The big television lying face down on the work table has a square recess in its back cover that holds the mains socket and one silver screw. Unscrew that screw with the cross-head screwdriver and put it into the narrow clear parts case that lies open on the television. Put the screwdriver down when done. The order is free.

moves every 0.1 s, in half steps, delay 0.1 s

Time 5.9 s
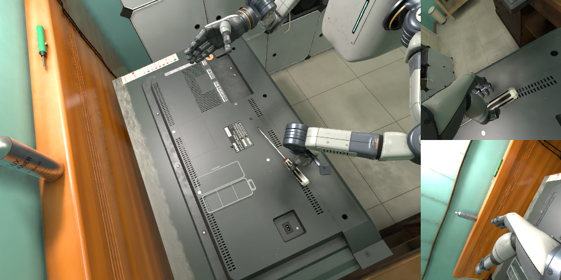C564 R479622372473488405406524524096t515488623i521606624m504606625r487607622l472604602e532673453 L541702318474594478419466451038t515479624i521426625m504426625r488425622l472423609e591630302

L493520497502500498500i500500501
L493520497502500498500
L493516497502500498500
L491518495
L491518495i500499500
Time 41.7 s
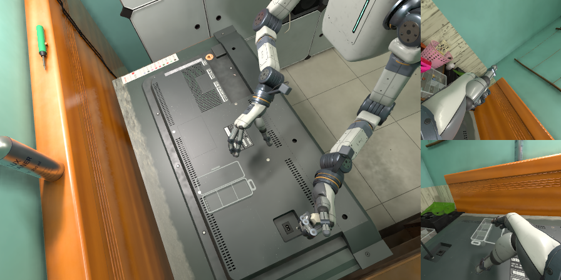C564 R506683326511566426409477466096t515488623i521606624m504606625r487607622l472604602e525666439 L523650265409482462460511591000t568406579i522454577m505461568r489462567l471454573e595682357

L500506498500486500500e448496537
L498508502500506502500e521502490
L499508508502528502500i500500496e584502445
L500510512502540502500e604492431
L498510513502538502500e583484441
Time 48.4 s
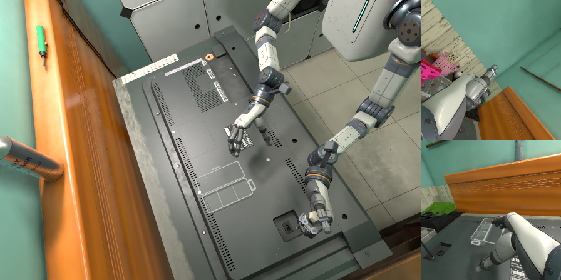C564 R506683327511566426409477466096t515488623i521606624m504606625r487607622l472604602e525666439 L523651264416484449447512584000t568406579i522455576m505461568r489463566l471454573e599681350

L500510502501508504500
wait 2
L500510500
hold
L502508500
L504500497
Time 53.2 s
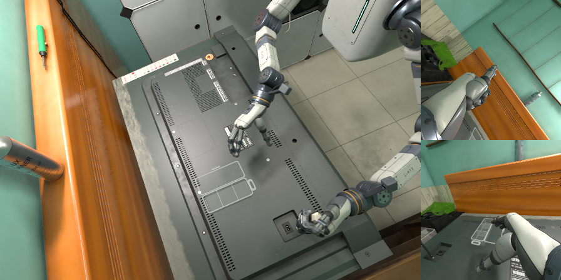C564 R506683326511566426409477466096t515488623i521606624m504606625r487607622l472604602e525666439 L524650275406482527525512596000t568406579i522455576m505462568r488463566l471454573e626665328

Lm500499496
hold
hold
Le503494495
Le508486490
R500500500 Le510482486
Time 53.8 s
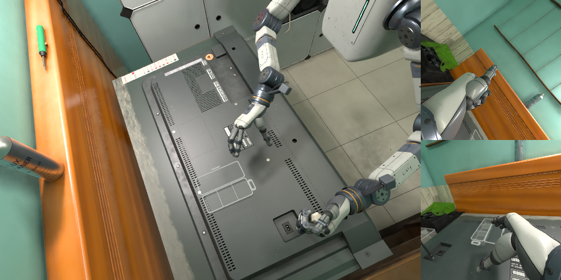C564 R505683326511566426409477466096t515488623i521606624m504606625r487607622l472604602e525666439 L523650275405481527525512596000t568406579i522455576m505462568r488463566l471454573e626665328

Le510482486
Le510482486
Le509482484
Le509480484
Le509478484
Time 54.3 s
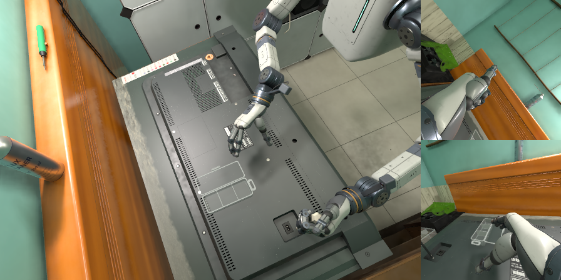C564 R506683327511566426409477466096t515488623i521606624m504606625r487607622l472604602e525666439 L523650275405481526524512596000t568406579i522455576m505462568r488463566l471454573e629659323

L502504500e507476483
Le507472481
Le506470479
Le504466477
Le502462475
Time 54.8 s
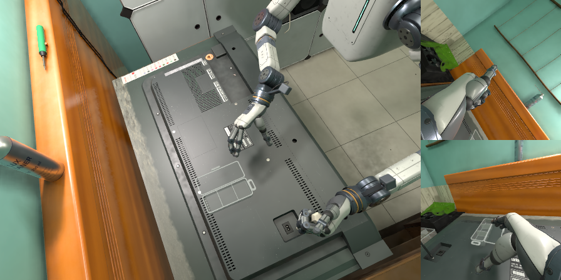C564 R506683327511566426409477466096t515488623i521606624m504606625r487607622l472604602e525666439 L524650274405481526524512596000t568406579i522455576m505462568r488463566l471454573e631651317

Le500458474
L502504500e497454472
L502504498500494500500e498478486
L499506492500484500500e500524514
L498508488500470500500e499570543
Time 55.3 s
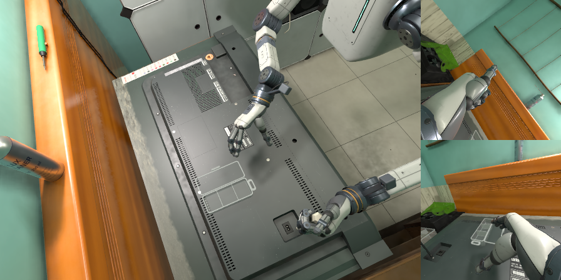C564 R505683327511566426409477466096t515488623i521606624m504606625r487607622l472604602e525666439 L523650274405481523521512597000t568406579i522455576m505462568r488463566l471454573e631646314

L500506486500460502500e489598565
L502506486501458504500e476590563
L503506483499454504500e468566548
L505506481499446504500m500499496r500499496e456556540
L509508480501436504500i500500496e440556543
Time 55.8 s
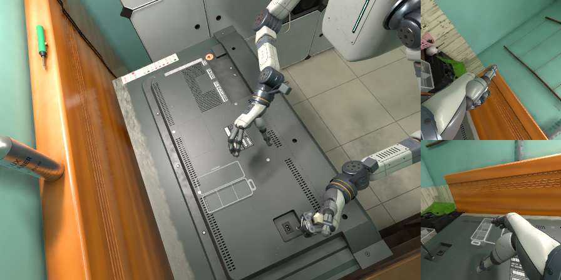C564 R506683327511566426409477466096t515488623i521606624m504606625r487607622l472604602e525666439 L524650268403479486483511598000t568406579i522456575m505462567r488464565l471454572e624665327

L515508479499430506500m500499496e421558548
L517508483499426506500m500499495e405552549
L518508487497426507500r500499496l500501499
L519508491497428507500i500500496
L517510495497434507500
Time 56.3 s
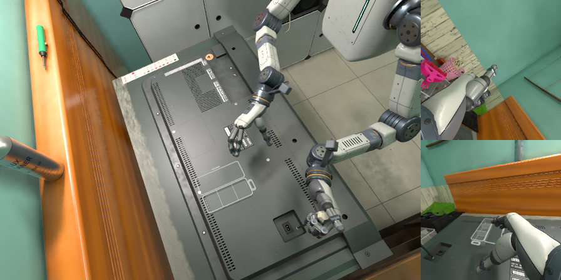C564 R506683327511566426409477466096t515488623i521606624m504606625r487607622l472604602e525666439 L530650262432476431428508569000t568406579i522457575m505463566r489465564l471455572e600677338

L516510499495440507500l500500499
L514510502495446505500m500498495r499498496
L511510502495458505500i500500496
L509510503495468505500
L506510501497480505500r500498496l500500499
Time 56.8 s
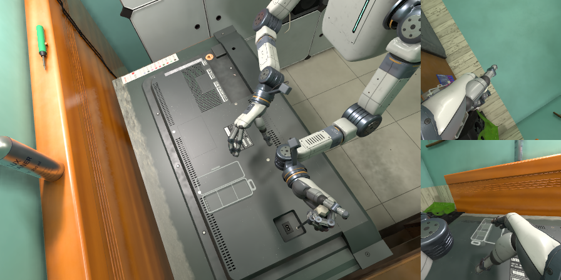C564 R506683327511566426409477466096t515488623i521606624m504606625r487607622l472604602e525666439 L534651261467474409405507532000t568406579i522458575m505464566r489465563l471455571e584675341

Li500500495
hold
hold
Li500498498m500498499r500498499
Li500494504m500493510r500494509l500498501
Li501489510m500482523r499486519l500497503
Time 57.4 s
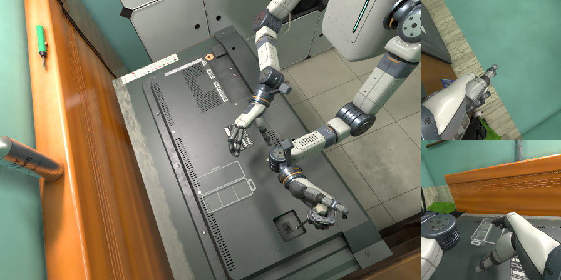C564 R506683327511566426409477466096t515488623i521606624m504606625r487607622l472604602e525666439 L535651261475473407403507524000t568406579i522458575m505463566r489465564l471455571e580674342

L502510500i501487511m500480522r499481521l500495504
Lt496498501i500488508m499483516r499482516l499495503
Li500492504r500490508
Li501493503m500496503r500497502l499498501
Li500495502l500499500
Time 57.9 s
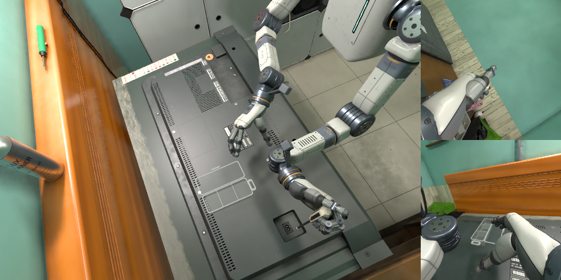C564 R506683327511566426409477466096t515488623i521606624m504606625r487607622l472604602e525666439 L535652261475473407403506524000t565404580i522442588m505441592r488444588l470448576e580674342

Lt499500500i500496501r500501499
Li500499500l500500499
Li500503499
L500500500500504500500i500504498
L498502500502514502500l500501499
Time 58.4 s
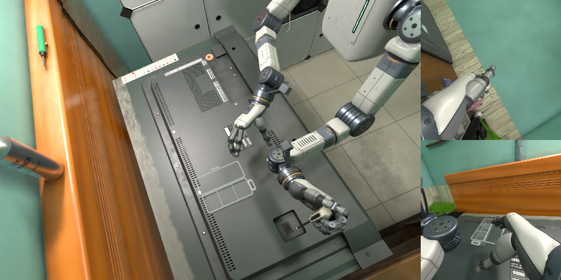C564 R505683326511566426409477466096t515488623i521606624m504606625r487607622l472604602e525666439 L535652261476472407403506524000t564404580i523439590m505440593r488444588l470448576e580674342

L496502501506526501500
L494502503508534499500i500501499e559516498
L495502505508542501500l500501499
L493502505510548500500
L493502507512556498500
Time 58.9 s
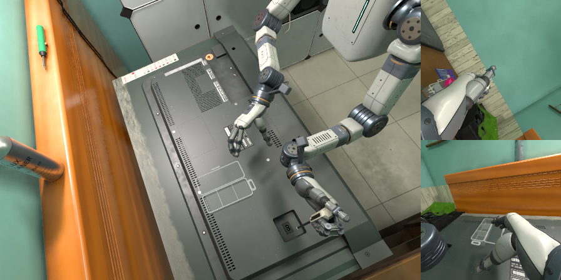C564 R505683326511566426409477466096t515488623i521606624m504606625r487607622l472604602e525666439 L533652262449477417415503552000t564404580i523442588m505440593r488444588l470448577e596678342

L493502509513560496500
L496502511515564495500i500500501l501502497e610474469
L498502513515568493500
L498502513515572491500l501503495
L500502512513574492500l500504495
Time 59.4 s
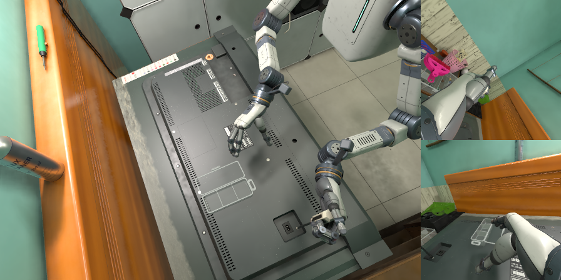C564 R505683326511566426409477466096t515488623i521606624m504606625r487607622l472604602e525665439 L530652266410485459459500591000t567406580i523442589m505440593r488444588l471446579e625669333

L502502512511572494500l499505494
L504504510510572496500
L505506507510570496500t495497500l499505493
L507508503508566497500t495497500
L508508501506562497500l499502495
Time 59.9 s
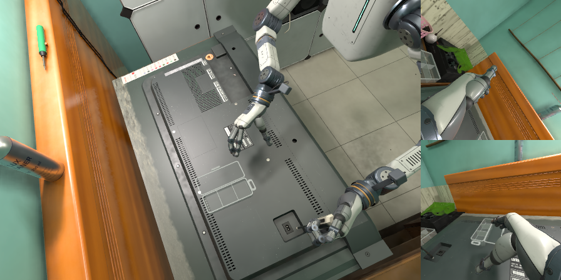C564 R505683327511566426409477466096t515488623i521606624m504606625r487607622l472604602e525665439 L529650271403489523524497597000t566405580i523442589m505440593r488444588l471449576e632660326

L510510500505558495500t495497499
L508510501503552495500e448486458
L508510499504548497500e443484461
L506508499505540495500t497498500e449476462
L506508499505530493500
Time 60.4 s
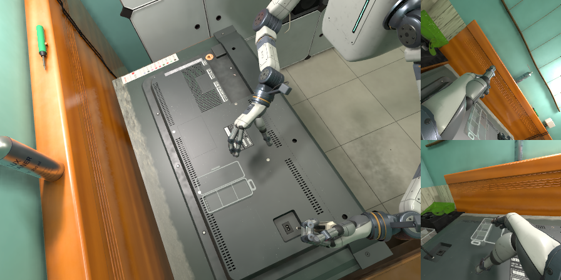C564 R506683327511566426409477466096t515488623i521606624m504606625r487607622l472604602e525666439 L532650274426489566567499574000t563404579i523442589m505440593r488444588l471448575e619656315

L506508499505520495500l499503497
Lt497499500
Ll499504497
hold
hold
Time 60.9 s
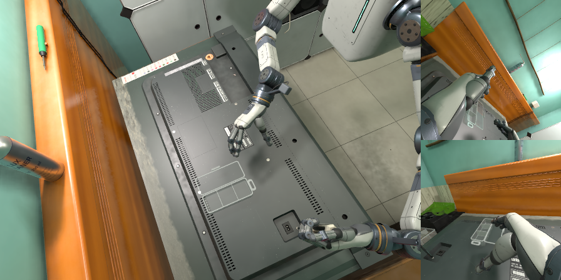C564 R505683327511566426409477466096t515488623i521606624m504606625r487607622l472604602e525666439 L533650275434488575575499566000t563404579i523442589m505440593r488444588l471448575e615654313

Lt501500500i500505490m500507489r500506489l499502499
Ll499501500
Lt501500500i500505489m500507488r500506489
Li500506489m500506488r500505488l501500499
L499508496501500496500i500505489m500505488r500499500l501500499
Li500499500m500499500r500500499
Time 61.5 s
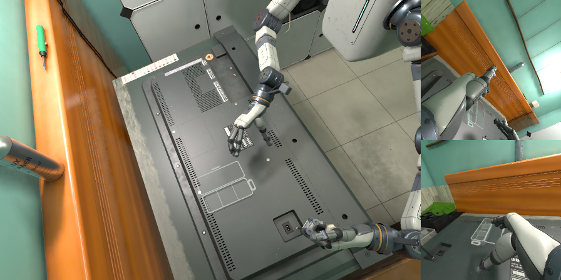C564 R505683327511566426409477466096t515488623i521606624m504606625r487607622l472604602e525666439 L533650275435489575576497565000t566405580i522450574m505450576r488453574l471448577e615653313

Li500500499m500500499r500500499l500501499
Lr500500499
Li500500498m500500498r500500498
Li500500498m500500498r500500498l500501498
hold
Li500501497m500501497
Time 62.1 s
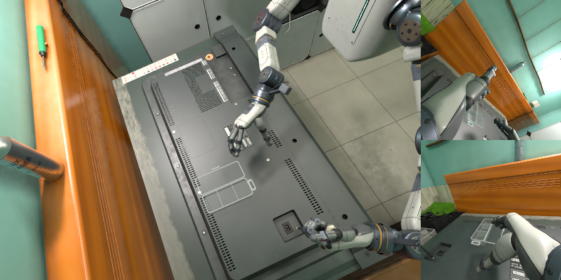C564 R506683327511566426409477466096t515488623i521606624m504606625r487607622l472604602e525666439 L533650275435489575576497565000t566405580i522449574m505451575r488452575l471449576e615653313

Lr500501497
hold
Lm500501497
L497510496500492498500
L495512497500478498500
L493512497499462496500r500501497
L493514493499448496500m500500497
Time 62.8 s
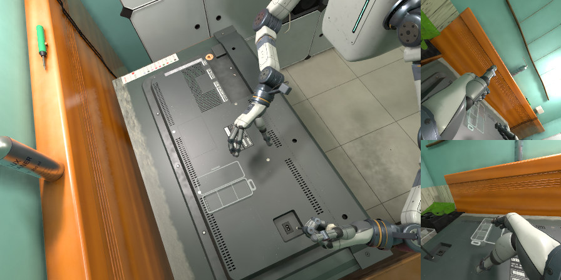C564 R506683327511566426409477466096t515488623i521606624m504606625r487607622l472604602e525666439 L531650274424489565565497576000t566405579i522450573m505452574r488454574l471449576e621657317

L494516491500440498500
L496518490500436498500
L496518489500434500500
L498516488498436502500m500500496r500500497l500501499
L500514490498438502500i500501497e522484498
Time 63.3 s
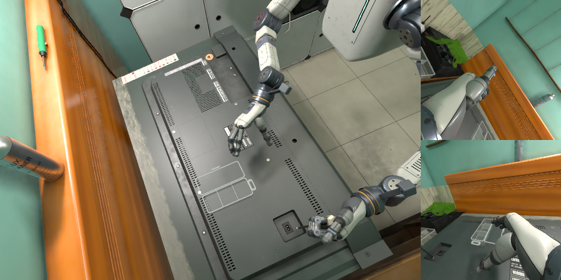C564 R506683327511566426409477466096t515488623i521606624m504606625r487607622l472604602e525666439 L529650271402490515515496599000t566405579i522450573m505453574r488456573l471449576e634659326

L502514489498438502500r500500496l500501499e494508503
L504516485498426502500m500500496e449562533
L503516483498408502500e398602558
L501518484498402502500r500500496l500501499
L502518486498402502500
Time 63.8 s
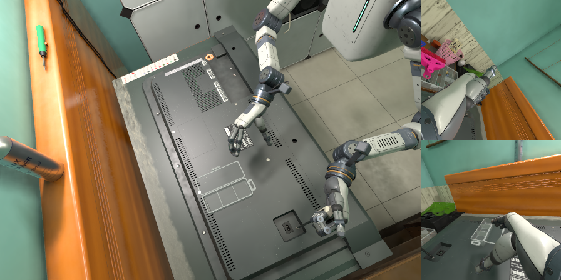C564 R506683327511566426409477466096t515488623i521606624m504606625r487607622l472604602e525666439 L530650266411490455455496589000t567405579i522451572m505454574r488457573l471450575e626667330

L502518489498406502500l500501499
L503518493498412502500r500499496
L503516495498418500500i500500497l500501499
L503516495496430501500e383464502
L506516497496442501500e410458493
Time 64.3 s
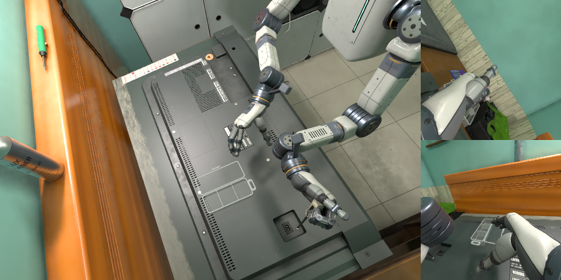C564 R506683327511566426409477466096t515488623i521606624m504606625r487607622l472604602e525666439 L533651262474490404404496526000t567406579i522451572m505454574r489458572l471451575e579673340

L506516497496454501500l500501499
L504516499496470501500r500499496
hold
Ll500501499
hold
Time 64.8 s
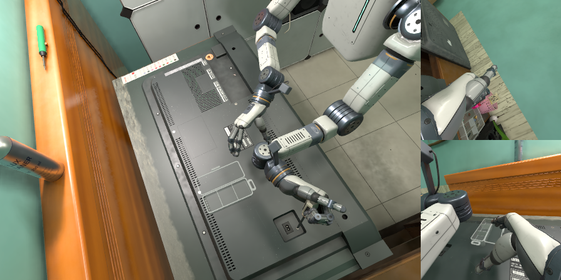C564 R506683327511566426409477466096t515488623i521606624m504606625r487607622l472604602e525666439 L535651262495490401400495505000t568406579i522452572m505454574r489458571l471452574e569667339

Li500500497r500500496
Li500500499m500499499r500498499l500500499
Li500497506m500496508r500494508l500499500
Li500492513m500490516r499488513l500498501
Li500490514m500488516r499489511l500498501
Lt496498501m500492510r499493508l499498500
Lm500495504
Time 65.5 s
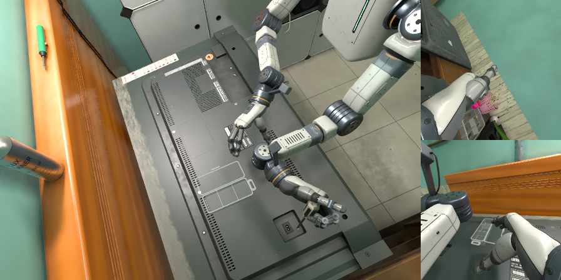C564 R506683327511566426409477466096t515488623i521606624m504606625r487607622l472604602e525666439 L535652262496490401400495504000t567406579i522442588m505442591r488447585l472449577e569667339

L500510500498498498500t495498500r500498503l499499498
Lt496498500l499500498
Lt495498500l499500497
hold
hold
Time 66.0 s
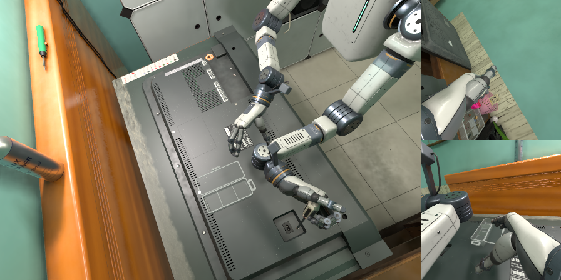C564 R506683327511566426409477466096t515488623i521606624m504606625r487607622l472604602e525666439 L535652262496490401400495504000t564404580i522441588m505440593r488445588l470448577e568667339

L500510502498506498500l499501497
L498510502500514498500
L498512502500524500500
L496512503500534500500
L496512503500542500500l500501497
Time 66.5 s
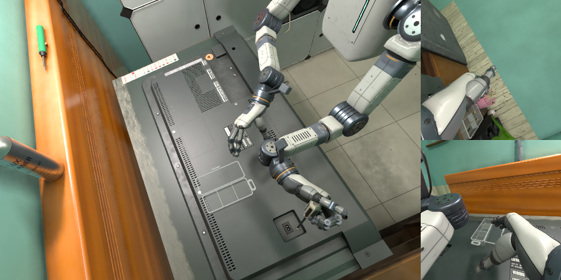C564 R506683327511566426409477466096t515488623i521606624m504606625r487607622l472604602e525666439 L534652262478490403403496522000t564404580i522441588m505440593r488445588l469449576e577672341

L496512503500548500500e585528498
L497512505502554500500e598522491
L495512507502558502500l500502497e605512488
L495512507502564502500l500502496
L497512507502566502500t498498500l499503496
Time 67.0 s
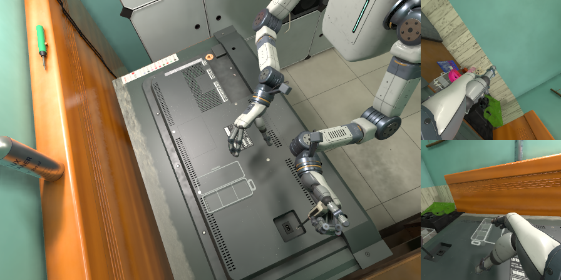C564 R506683327511566426409477466096t515488623i521606624m504606625r487607622l472604602e525666439 L531651264433490427427497568000t564405580i522441588m505440593r488445588l469448576e604676338

L499512506504568501500l499503496
L499510506504572501500l499502497
L499510508502572502500l499503496
L501510508504574501500l499503496
L503510506506572499500t497498500l499504496
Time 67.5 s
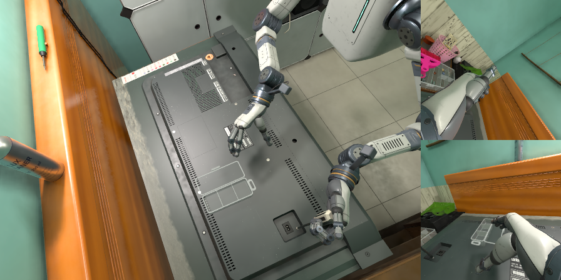C564 R506683327511566426409477466096t515488623i521606624m504606625r487607622l472604602e525666439 L529651268402489483483498598000t566405580i522441588m505440593r488445588l468448577e632662328

L503510506506572499500l499505495
L507510505508568499500t498499500l499505495
L509510505508566499500t495497500l498505495
L508508501506562499500l496503495
L508508501504556497500t496498500l496502495
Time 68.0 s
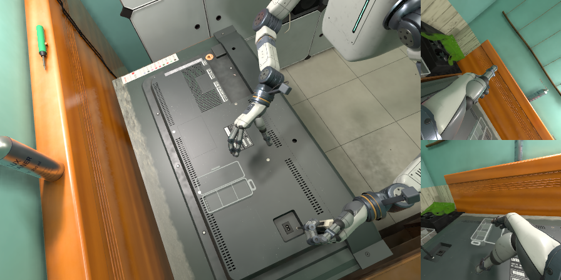C564 R505683327511566426409477466096t515488623i521606624m504606625r487607622l472604602e525666439 L530650273411489543544498590000t567406580i522441588m505440593r488445588l471451576e629659323

L508508501503550495500t494497499l496501495e450482460
L508508499505542495500t494497499l496501495e445484463
L508506497505536495500t495498499l496501495
L508506497503528493500t496499499l496500495
L506506497501518494500l496500496
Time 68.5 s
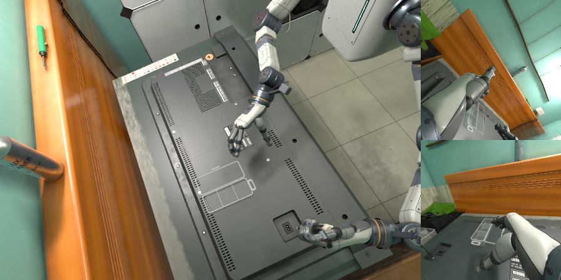C564 R505683327511566426409477466096t515488623i521606624m504606625r487607622l472604602e525666439 L532650275432488573573497568000t561403579i522441588m505440593r488445588l471451576e616655314

Lt499499500l496500496
Ll496500495
Ll496499495
Lt501500500i500503495m500503495r500503495l496499496
Lt502501500i500506490m500507489r500505489l498499499
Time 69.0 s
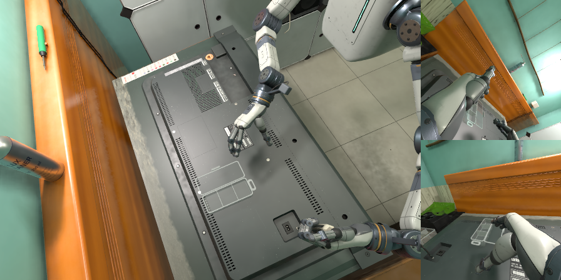C564 R506683327511566426409477466096t515488623i521606624m504606625r487607622l472604602e525666439 L532650275435488575575497566000t562404580i522442587m505441591r488445587l471448576e615654313

Li501506490m500507488r500505489l499501499
Li500506489m500507488r500506488l501501500
Li500505489m500506488
Li499500500m500499500r500500499l501500499
Li500500499m500500499r500500499l501501499
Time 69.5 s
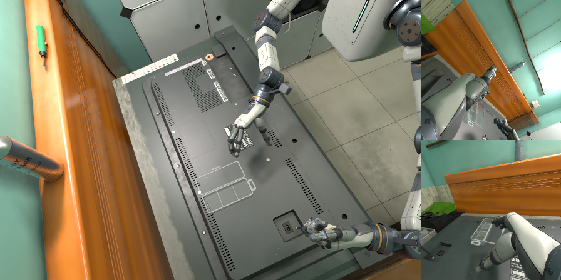C564 R505683327511566426409477466096t515488623i521606624m504606625r487607622l472604602e525666439 L533650275435489575576497565000t565405580i522450573m505450575r488452575l470449577e615653313

Ll500501498
Lm500500498l500501498
Li500500498m500500498l500501498
hold
Li500501497m500501497r500501497
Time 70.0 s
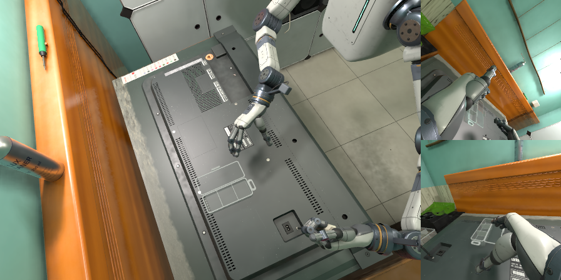C564 R505683327511566426409477466096t515488623i521606624m504606625r487607622l472604602e525666439 L533650275435489575576497565000t565405580i522450573m505450575r488452575l470449576e615653313

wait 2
L495508497500484498500m500501497
L493510495500468498500
L495512495500454498500t499499500
L495514493500444498500i500501497
L494514491500436498500
